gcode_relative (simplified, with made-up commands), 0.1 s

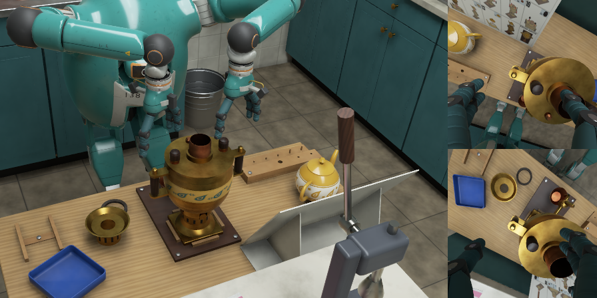R 518 -109 338, 1 1 -100, -57 82 0, 115, tips 0 -67 146, 12 65 147, -12 66 147. L 532 97 337, 6 -1 -100, 35 -94 3, 117, tips 0 68 146, 12 -67 147, -12 -67 147. Base. Camera 1564 -532 1163, -69 40 -60, 45 89 7

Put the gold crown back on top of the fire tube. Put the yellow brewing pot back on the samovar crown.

T1 G91 G1 X-5.8 Y-11.9 Z-2.7 A-0.2 B0.1 C-4.1 S126.1
T1 M100 (thumb) 0.0 -1.8 -0.2
T1 M100 (index) 0.0 1.6 -0.4
T1 M100 (middle) 0.0 1.8 -0.5
T2 G91 G1 X-1.2 Y9.4 Z-1.1 A0.1 B-1.1 C-3.8 S126.1
T2 M100 (thumb) 0.0 2.5 -1.6
T2 M100 (index) 0.0 -2.9 -1.7
T2 M100 (middle) 0.0 -4.7 -2.4
